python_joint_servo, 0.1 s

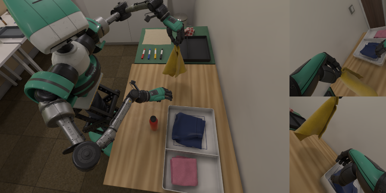R joints 76 47 -93 123 9 -52 76, 497 -12 155, 37 19 -91, 81 41 41, 45, tips 15 17 125, 21 76 125, 4 76 126, -12 77 122, -27 79 109. L joints 92 67 -64 109 83 -64 15, 544 214 368, 17 -9 -98, -86 47 -19, 0, tips 15 -43 123, 21 -57 125, 3 -56 125, -13 -51 121, -28 -53 109. Torso joints 251. Base. Camera 530 -492 876, -17 55 -82, 98 15 -10
right.servo_j([1.327, 0.825, -1.615, 2.146, 0.162, -0.909, 1.323])
right.gripper.move(0.045)
right.move_thumb(0.015, 0.017, 0.125)
right.move_index(0.021, 0.076, 0.125)
right.move_middle(0.004, 0.076, 0.126)
right.move_ring(-0.012, 0.077, 0.122)
right.move_little(-0.027, 0.079, 0.109)
left.servo_j([1.601, 1.164, -1.114, 1.903, 1.457, -1.125, 0.254])
left.gripper.move(0.000)
left.move_thumb(0.015, -0.043, 0.123)
left.move_index(0.021, -0.057, 0.125)
left.move_middle(0.003, -0.056, 0.125)
left.move_ring(-0.013, -0.051, 0.121)
left.move_little(-0.028, -0.053, 0.109)
torso.move(0.251)
base.move(0.000, 0.000, 0.000)

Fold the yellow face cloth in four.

right.move_thumb(0.015, 0.016, 0.124)
left.move_thumb(0.017, -0.052, 0.119)
left.move_index(0.020, -0.049, 0.122)
left.move_middle(0.004, -0.051, 0.123)
